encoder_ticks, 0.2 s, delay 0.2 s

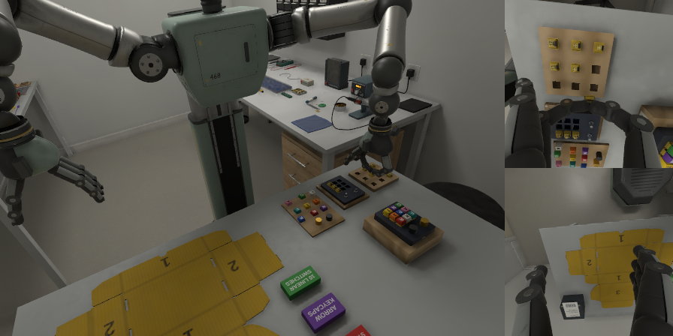R joints -7 126 -1 105 -70 32 23, 420 -524 263, 0 0 -100, 0 100 0, 126, tips 0 -75 145, 23 74 147, 0 74 147, -23 74 147. L joints 104 46 -122 105 -66 3 -32, 507 276 53, 0 0 -100, 100 2 0, 0, tips 0 10 129, 23 -89 140, 0 -8 130, -23 -89 139. Torso joints 714. Base. Camera 998 -339 603, -76 33 -56, 46 88 -10
1963,3480,2040,3240,1247,2408,2305,126,0,-75,145,23,74,147,0,74,147,-23,74,147,3228,2576,661,3244,1294,2086,1683,0,0,10,129,23,-89,140,0,-8,130,-23,-89,139,714,0,0,2048

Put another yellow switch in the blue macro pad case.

1964,3479,2040,3241,1247,2407,2305,126,0,-75,145,23,74,147,0,74,147,-23,74,147,3208,2478,695,3286,1292,2070,1822,0,0,3,125,23,-89,140,0,2,125,-23,-80,145,715,0,0,2048
